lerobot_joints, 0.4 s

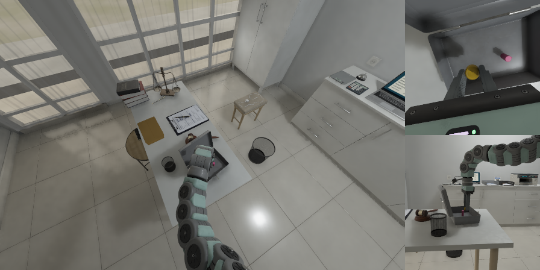R joints 55 6 -27 19 -51 -32 -53, 557 -194 835, 1 0 -100, 19 -98 0, 31. Torso joints 427. Base. Camera 282 -33 1742, 48 -26 -84, -47 -88 0
{"j1.pos": 55.2, "j2.pos": 5.7, "j3.pos": -27.2, "j4.pos": 18.6, "j5.pos": -51.1, "j6.pos": -32.4, "j7.pos": -53.3, "grip.pos": 28, "t1.pos": 427.3, "forward.pos": 0.0, "left.pos": 0.0, "turn_left.pos": 0.0}

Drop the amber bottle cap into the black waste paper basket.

{"j1.pos": 52.7, "j2.pos": 6.0, "j3.pos": -27.5, "j4.pos": 19.7, "j5.pos": -52.8, "j6.pos": -33.8, "j7.pos": -54.2, "grip.pos": 0, "t1.pos": 427.2, "forward.pos": 0.0, "left.pos": 0.0, "turn_left.pos": 0.0}
